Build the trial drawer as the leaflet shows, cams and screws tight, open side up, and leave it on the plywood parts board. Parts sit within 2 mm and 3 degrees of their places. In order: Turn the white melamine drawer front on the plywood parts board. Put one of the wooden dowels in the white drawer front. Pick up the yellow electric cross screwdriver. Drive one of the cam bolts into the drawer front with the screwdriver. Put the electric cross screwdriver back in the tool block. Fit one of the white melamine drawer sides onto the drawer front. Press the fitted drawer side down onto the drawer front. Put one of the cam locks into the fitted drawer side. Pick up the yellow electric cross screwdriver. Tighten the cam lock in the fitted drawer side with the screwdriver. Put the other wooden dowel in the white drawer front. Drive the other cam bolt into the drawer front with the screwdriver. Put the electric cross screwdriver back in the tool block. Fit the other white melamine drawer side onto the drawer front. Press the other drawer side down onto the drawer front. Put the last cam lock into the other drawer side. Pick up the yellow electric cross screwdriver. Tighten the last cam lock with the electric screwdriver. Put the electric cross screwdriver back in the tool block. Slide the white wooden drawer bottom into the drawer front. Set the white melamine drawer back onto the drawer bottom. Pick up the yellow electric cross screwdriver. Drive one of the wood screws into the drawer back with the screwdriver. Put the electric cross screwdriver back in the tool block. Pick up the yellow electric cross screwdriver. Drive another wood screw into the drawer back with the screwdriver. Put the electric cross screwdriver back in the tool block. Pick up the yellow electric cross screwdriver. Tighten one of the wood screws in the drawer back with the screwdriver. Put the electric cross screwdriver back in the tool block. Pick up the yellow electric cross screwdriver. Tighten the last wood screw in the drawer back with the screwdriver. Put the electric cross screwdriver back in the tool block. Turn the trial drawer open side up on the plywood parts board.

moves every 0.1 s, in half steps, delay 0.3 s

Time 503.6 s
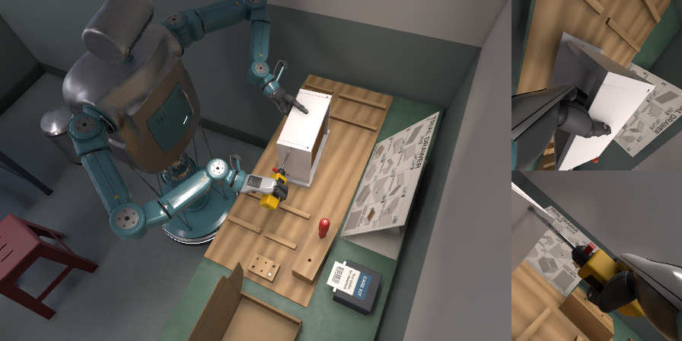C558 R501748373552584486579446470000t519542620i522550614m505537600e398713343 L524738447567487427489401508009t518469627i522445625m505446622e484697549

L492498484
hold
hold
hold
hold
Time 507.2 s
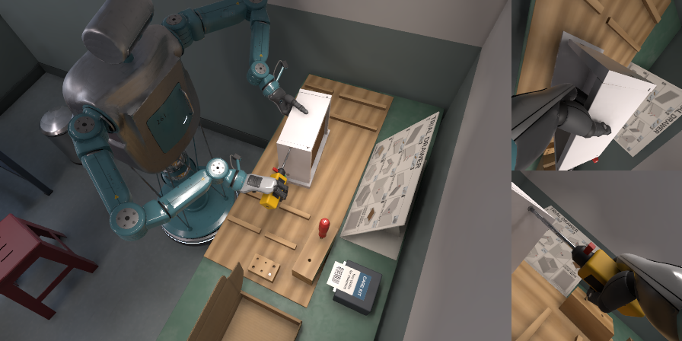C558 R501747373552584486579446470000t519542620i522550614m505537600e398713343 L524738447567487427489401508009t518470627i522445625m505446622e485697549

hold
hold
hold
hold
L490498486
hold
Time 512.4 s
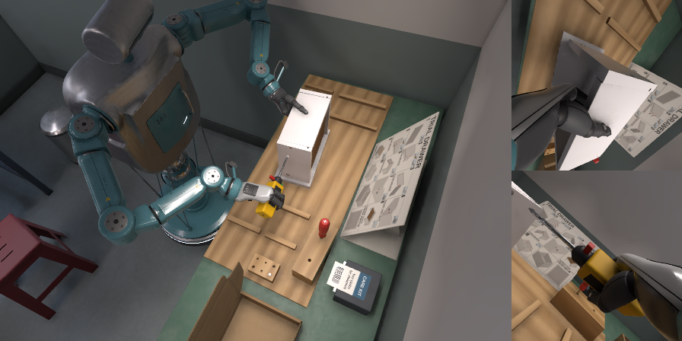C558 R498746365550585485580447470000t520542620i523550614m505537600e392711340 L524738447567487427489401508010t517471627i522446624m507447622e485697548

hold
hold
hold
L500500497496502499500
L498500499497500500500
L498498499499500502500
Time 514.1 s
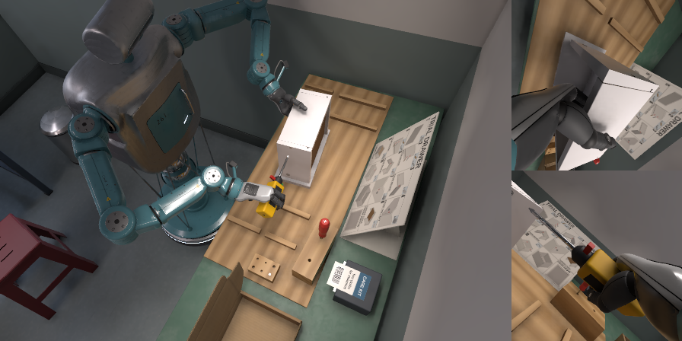C558 R498746366550585485580448470000t520542620i523550614m505537600e393711340 L524738447567489427492401507031t516492626i520447624m507447622e485696548

Lt500496501
hold
hold
hold
L500502500
Lm500501499
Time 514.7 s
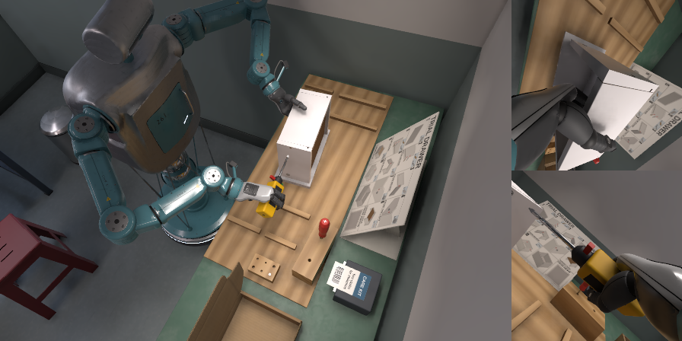C558 R498746366550585485580448470000t520542620i523550614m505537600e393711340 L524738447567489427492401507031t515492626i520446624m507446622e485697548

L500504500
L500504500
Lt500497500
Lt500494499
Lt500492499
Lt500493499
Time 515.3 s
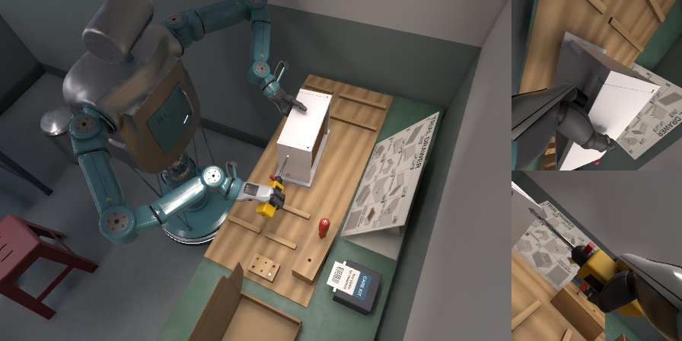C558 R498746366550585485580448470000t520542620i523550614m505537600e393711340 L524739447567489427492401507030t515492626i520447623m507447621e485697548

R501496498497498500500 Lt500487499i501485502m498488503
R512490484480496503500 Lt500495499i501479502m498483504
R522482466464492506500e516472502 L497500505t500503499i501476501m498478503
R528478461457490509500e520466502 L477504525t500512500i500479501m498478502
R528476461455490507500e519470504 L456506547i500487500
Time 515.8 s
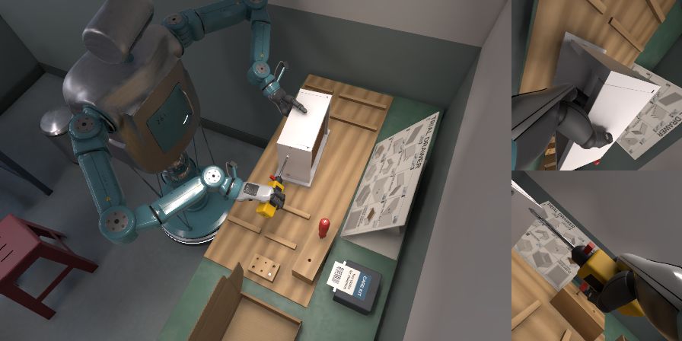C558 R498746365550585483580447472000t520542620i523550614m505537600e393710340 L524739447567489427492401507024t515480625i520441625m507442623e485697548

R527478463455492507500e521474505 L443506553m499491500
R526476460455492507500 L440504546
R527480458456490510500 L447502529502504504500
R529480459455490507500 L459492513504506508500
R526480460455490507500 L474472501506508512500
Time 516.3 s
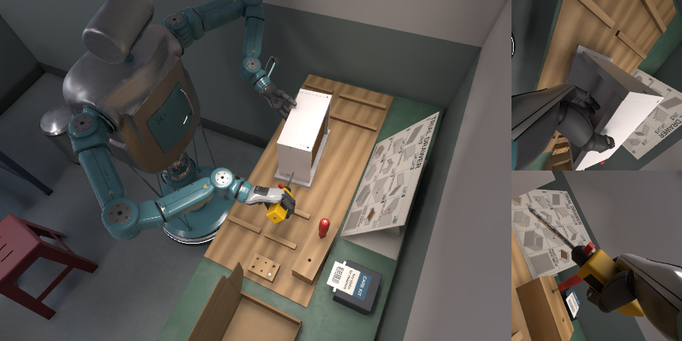C558 R506740353547575454585447501000t520542620i523550614m505537600e398703341 L514740456567489427492401507059t515490625i521416625m504416625e480698556

R526480460457490509500 L491450496508510513500
R527480458455492507500e517480510 L496434492510512514500
R526482460455492507500e519482511 L499428492510512517500
R526482460455490507500e519486511 L500428490508512516500
R526482457457490509500 L503432490505508513500
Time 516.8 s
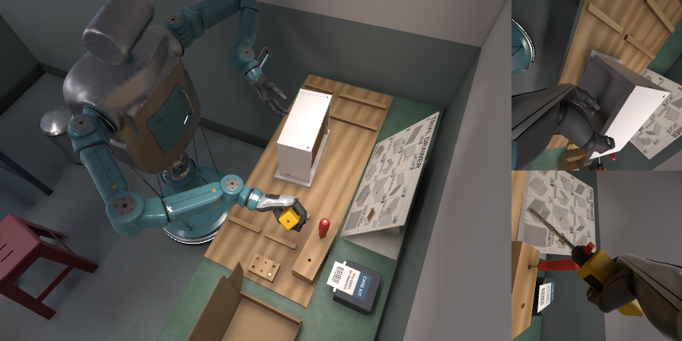C558 R513735341547555431587460529000t520542620i523550614m505537600e402699343 L506733458563499422501400502060t515490625i521416625m504416625e476694562

R526482457457490509500 L512450484487496518500
R526482457455492507500 L522468479468484521500
R526486457455492507500 L531478478457478523500
R525492459460492508500 L532480476457478523500
R518512468471492506500 L530478475457478523500
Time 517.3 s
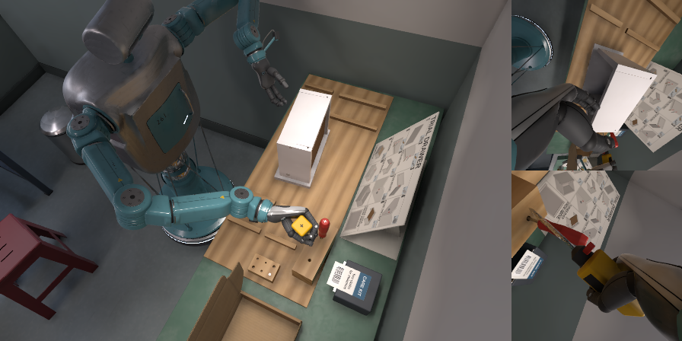C558 R521729329551526418586483548000t520542620i523550614m505537600e407696346 L508717454560507420516401504060t515490625i521416625m504416625e476685562

R510530480482496504500 L530478475457476523500e511510488
R503526492490498503500 L529478477457476523500
R501506498 L529476477455478522500
L530476475454478523500
R500498500503500500500 L530476475457476523500
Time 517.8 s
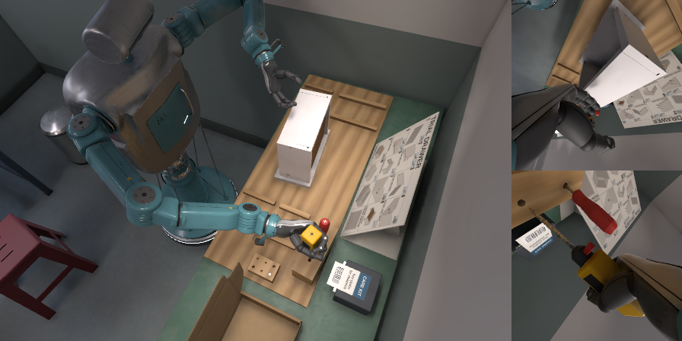C558 R526731321555504417583503555000t520542620i523550614m505537600e411700350 L517710448576491435530417547060t515490625i521416625m504416625e478688559

L529478477459478523500
L527478480463480520500
L515486489476488513500
hold
L500500500
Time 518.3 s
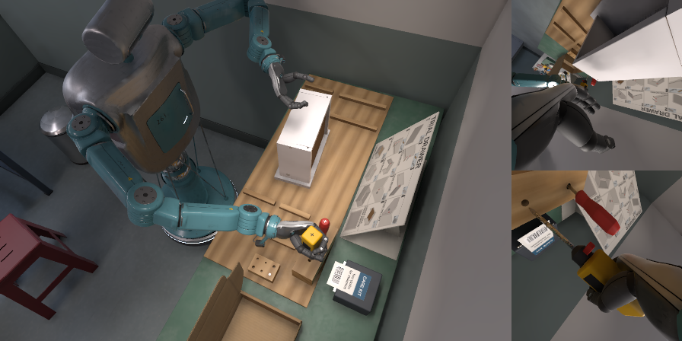C558 R526731321555504417583503555000t520542620i523550614m505537600e412702350 L526704442589487457531449580060t515490625i521416625m504416625e482695553

hold
R499500502
R496504502
R496508502
R497512500
R499514502
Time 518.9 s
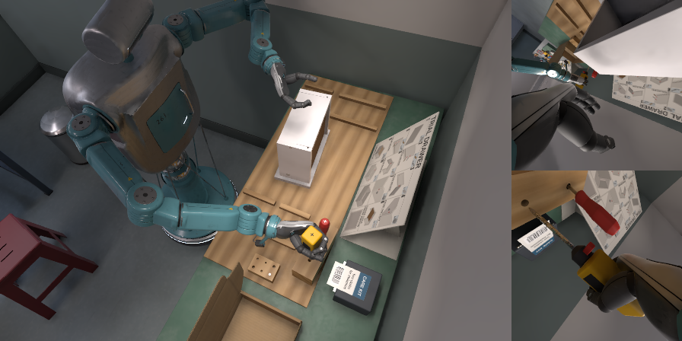C558 R526731321555504417583503555000t520542620i523550614m505537600e412702350 L527703441591488461530456585060t515490625i521416625m504416625e483698551

R499516502
R500516500
R500518500
R500516500e504506505
R500516500e505506503
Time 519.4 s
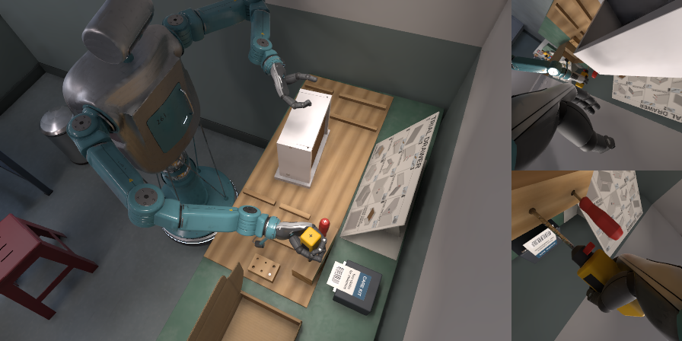C558 R525735321555504417583503555000t520542620i523550614m505537600e411704351 L527703441591488461530456585060t515490625i521416625m504416625e483698551

R500514500e502508504
R500512500e502506504
Re502500501
hold
hold
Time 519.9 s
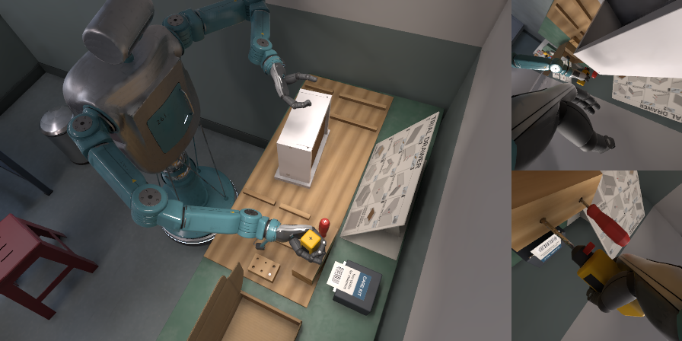C558 R526740321555504417583503555000t520542620i523550614m505537600e412707352 L527703441591488461530456584060t515490625i521416625m504416625e483698551

R500512500
R497528500
R499534502
R500528500
R500520500
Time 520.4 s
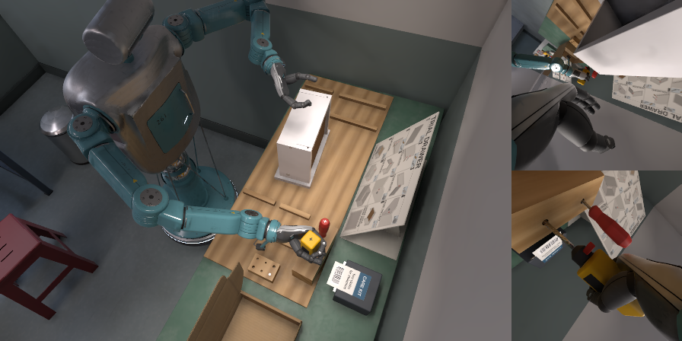C558 R526741321555504417583503555000t520542620i523550614m505537600e413708352 L527703441591488461530456585060t515490625i521416625m504416625e484698551

R500514500
R500506500
hold
hold
hold
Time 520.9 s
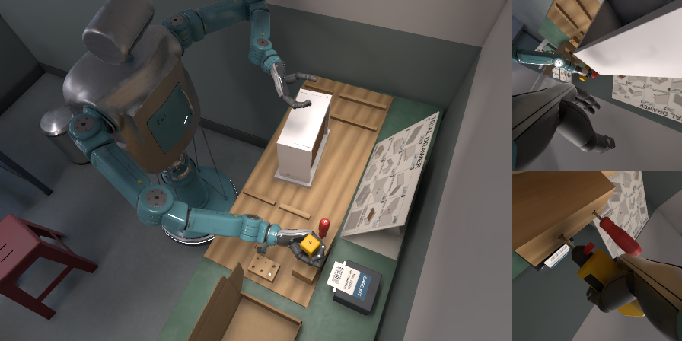C558 R526748321555504417583503555000t520542620i523550614m505537600e414713355 L527703441591488461530456585060t515490625i521416625m504416625e484698551

R500500500500500500500t502517492i497490494m500494493
Rt500501499i500500499m500499499
Rt499498500i500502500m500501500
Rt499497500i499503501
Rm500501499
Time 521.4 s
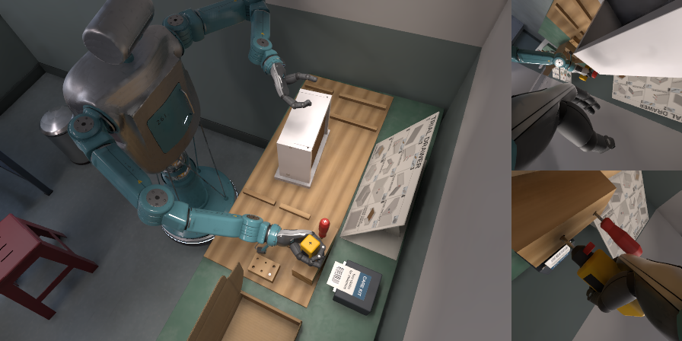C558 R526748321555504417583502555000t520542620i523550614m505537600e414713355 L527703441591488461530456585060t515490625i521416625m504416625e483698551

Rt499497500i500502501m500501499
Rt497484503i501516507m499517512
Rt495472504i499530509m499538521
Rt495466503i497537508m499544520
Rt497479502i497523504m500526510
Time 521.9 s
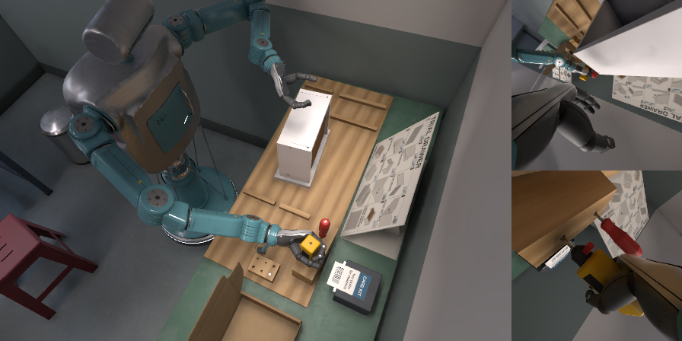C558 R526749321555503417583503555000t520538620i524554615m505540602e414713355 L527703441591488461530456585060t515490625i521416625m504416625e483698551

Rt499491500i498508501m500515503
Ri499498500
Ri500497500m500505501
Ri500498500
Ri500499500
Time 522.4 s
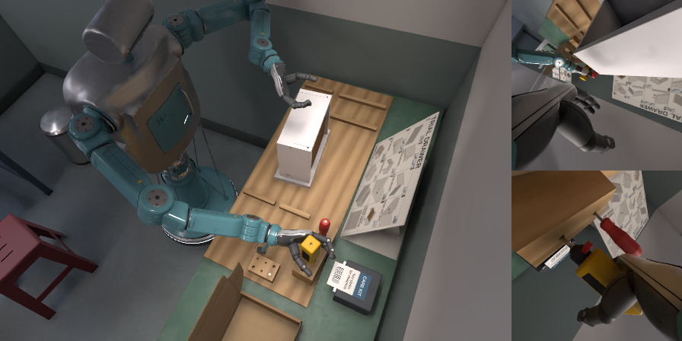C558 R526748321555504417583503555066t515506624i522590626m504582624e414713355 L527703441591488461530456585060t515490625i521416625m504416625e484698551

hold
hold
R476498537e479484475
R452496574e460474457
R435488591503500500500e454474455
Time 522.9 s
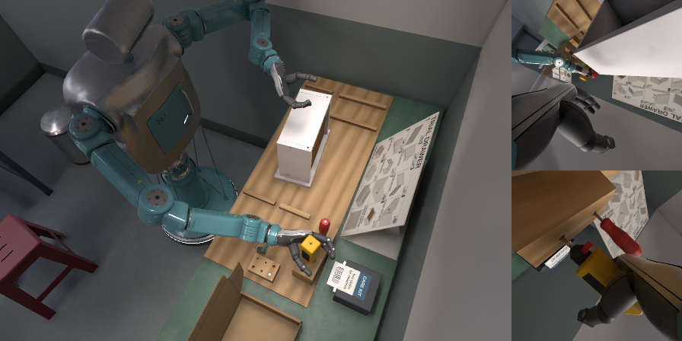C558 R526748321555504417583503555066t515506624i521587625m504587625e414713355 L527703441591488461530456585060t515490625i521416625m504416625e484698551

R431476596508500496500e458478463
R439446582520500490500e458472465
R450410556533502482500e456464466
R460382528545502475500e453460466
R465376512549502473500e449462468
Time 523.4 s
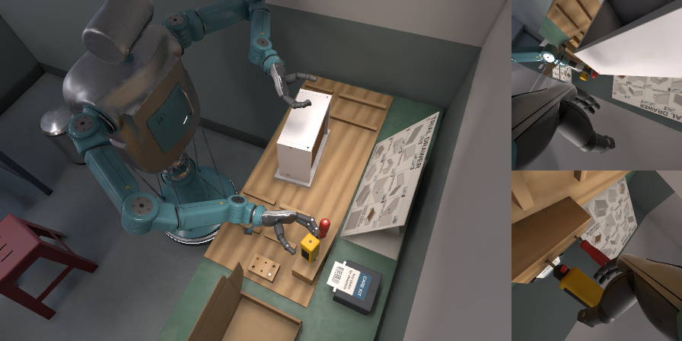C558 R513746339556506417583500556066t515506624i521587625m504587625e405708346 L527703441591488461530456585060t515490625i521416625m504416625e483698551

R461384492551502473500e445466470
R454396472553502471500e430474470
R445408456554502470500e419484472
R442418447553502471500e416490477
R441424441553502471500e415488481
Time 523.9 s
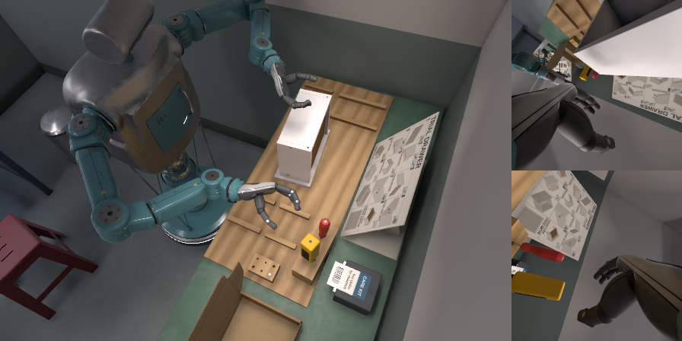C558 R502719346558526423580463547066t515506624i521587625m504587625e392698338 L527703441591488461530456585060t515490625i521416625m504416625e483698551

R443426439553502471500
R441426441553502471500
R440426440553502471500
R440426440553502471500
R440428440551502473500
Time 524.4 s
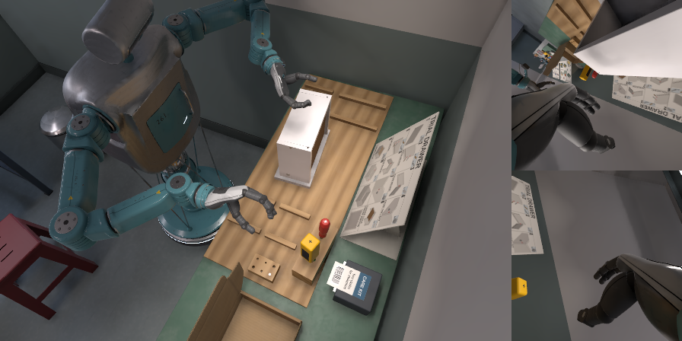C558 R487697333566544440565426517066t515506624i521587625m504587625e370694332 L527703441591488461530456584060t515490625i521416625m504416625e483698551

R455446456537502480500
R481474479517502490500
hold
R503502500500500500500
R500502500
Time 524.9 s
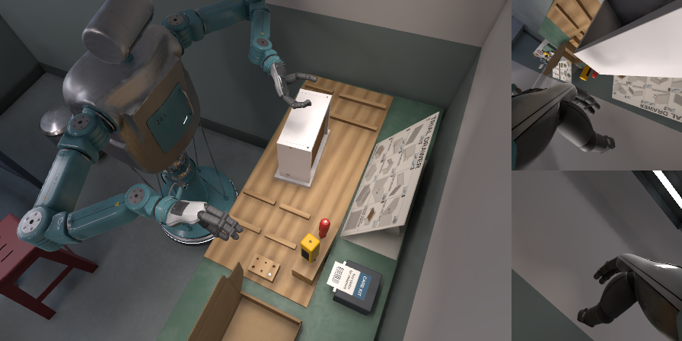C558 R472679319577550460546414479066t515506624i521587625m504587625e353692332 L527703441591488461530456584060t515490625i521416625m504416625e483698551

hold
B502496500
B507485500
B513472499
B518460499
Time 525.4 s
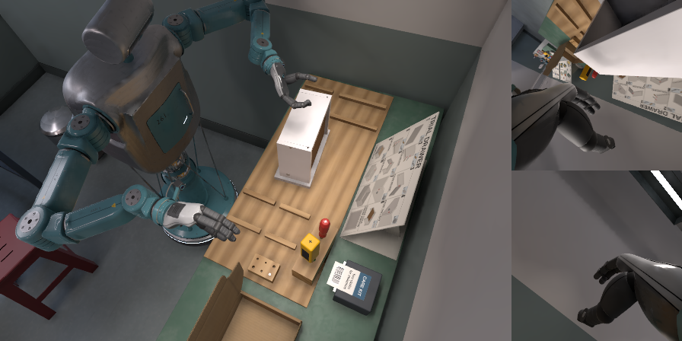C558 R472679318577550461545413478066t515506624i521587625m504587625e353692332 L527703441591488461530456585060t515490625i521416625m504416625e483698551

B522452499
B523448499
B523448499
B521453499
B517462499
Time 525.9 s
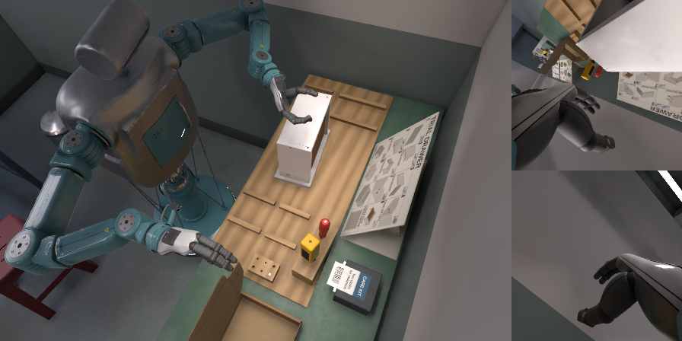C558 R471679300577550461545413478066t515506624i521587625m504587625e352692314 L526703423591488461530456584060t515490625i521416625m504416625e483698532

B512474500
B506488500
hold
hold
hold
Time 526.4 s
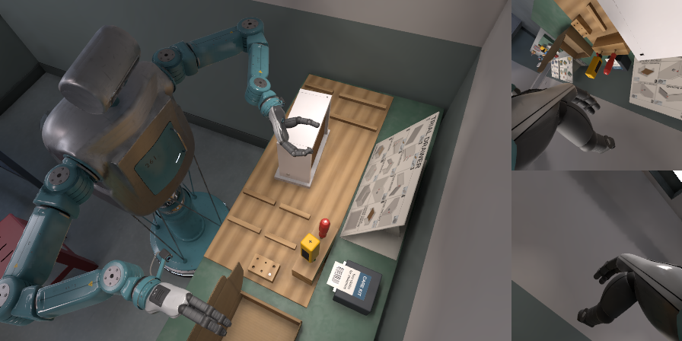C558 R469679273577550461545413477066t515506624i521587625m504587625e350692288 L525703396591488460531456584060t515490625i521416625m504416625e482698506

hold
hold
hold
L482516460493502507500t500501500
L463532417482504514500t500505500i500495500m500495500
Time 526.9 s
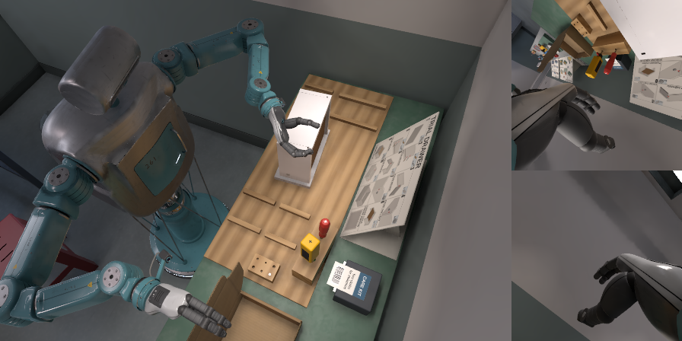C558 R469679274577550461545413477066t515506624i521587625m504587625e350692288 L525703396591488460531456584060t515490625i521416625m504416625e482698506

L453540397477504518500
L453538400478504517500
L454538403480506518500
L455538401480506518500
L455538401478506517500
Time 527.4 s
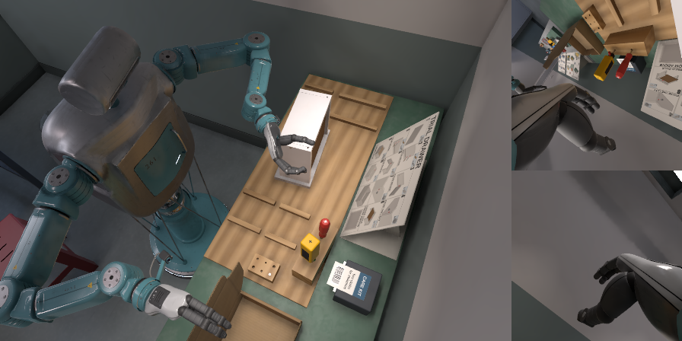C558 R469679273577550461545413477066t515506624i521587625m504587625e350692288 L519709382591491460536468588066t515494625i521412625m504413625e486706493

L457542403478506517500e478564410
L461556410482504514500
L468572421487504511500
L483590438493502507500
L494600457496502502500
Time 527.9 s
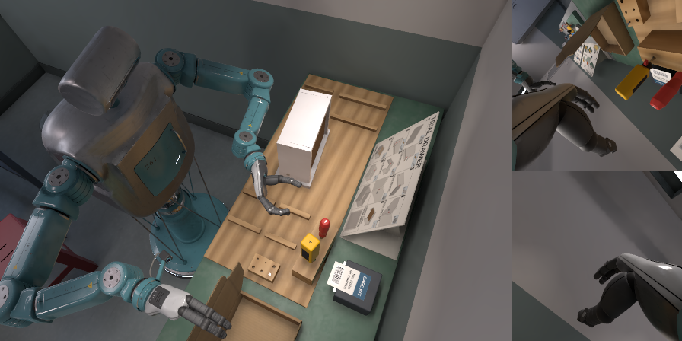C558 R469679273577550460545413477066t515506624i521587625m504587625e350692288 L507719356590498456543491590069t515495625i521411625m504411625e484724469

L499594470
L501578478
L501546488
L501518496
hold
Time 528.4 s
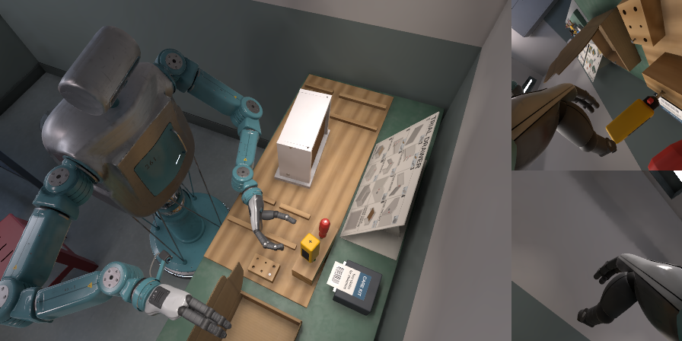C558 R469679273577550461545413477066t515506624i521587625m504587625e350692288 L503742340589500455545500589069t515495625i521411625m504411625e471742455

hold
hold
hold
L500500503
hold
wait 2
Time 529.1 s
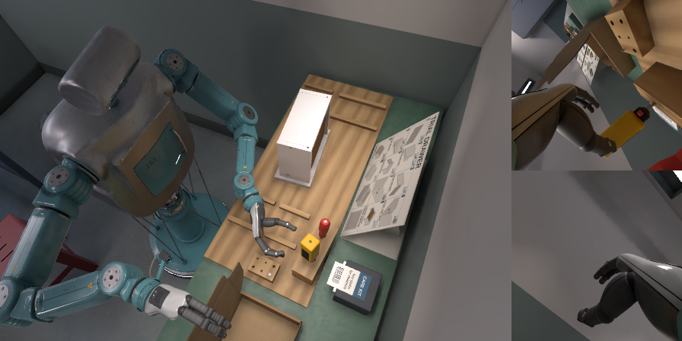C558 R469679273577550461545413477066t515506624i521587625m504587625e350692288 L503748338589500455545500589069t515495625i521411625m504411625e468745454

L532504486500496500500
L563506474499494502500
L576504466500494500500
L576502466
L569500468
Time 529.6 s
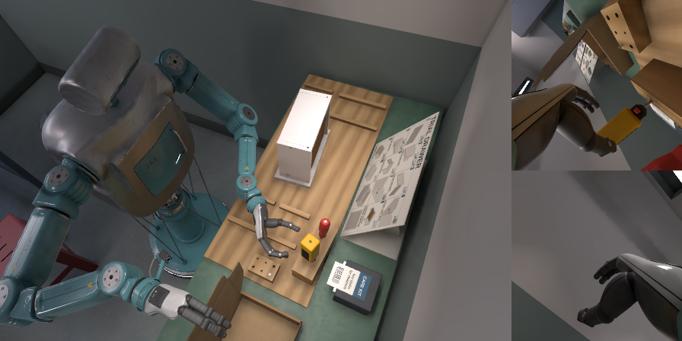C558 R469679274577550460545413477066t515506624i521587625m504587625e350692288 L508748337590500457543500590069t515495625i521411625m504411625e468745452

L563498471
L551500477
L537500482
L520502490
hold
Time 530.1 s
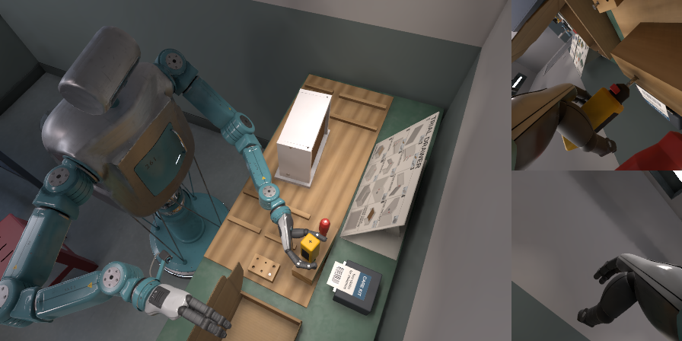C558 R469679273577550460545413477066t515506624i521587625m504587625e350692288 L526748329591500458542500591069t515495625i521411625m504411625e465741438

hold
hold
Lt501494500i500508500m500507500
Lt503479500i500520500m500517501
Lt504468500i502516502m499518501
Lt506459492i501524495m500523493
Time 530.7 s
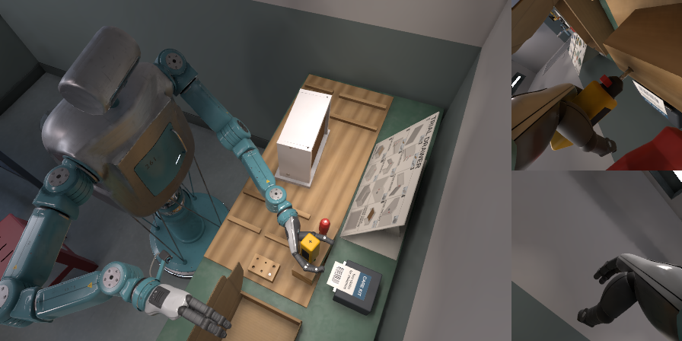C558 R469679273577550461545413477066t515506624i521587625m504587625e350692288 L530749327591500458542500591069t515495625i521411625m504411625e462739432

Lt507456482i500524493m501523491
Lt507458474i499524492m501522489
Lt506464468i498522489m501519487
L500502500t505467466m501518485
Lt504468466i496521489m500516484
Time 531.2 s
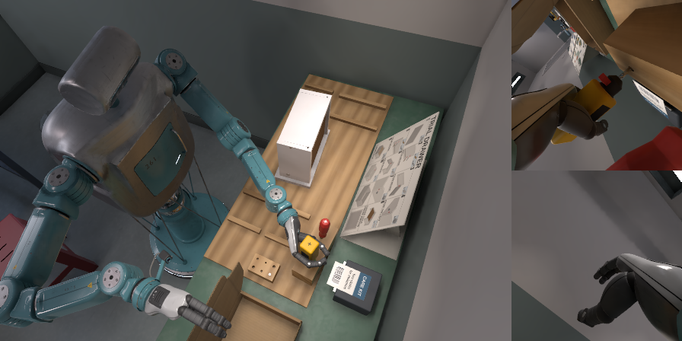C558 R469679273577550461545413477066t515506624i521587625m504587625e350692288 L530749327591500458542500591001t520454620i522437623m504439620e462739432

Lt503469465m500514483
Lt504470465i496519490m499513483
hold
L497498500
L497476500t504470467i499519490m501510483
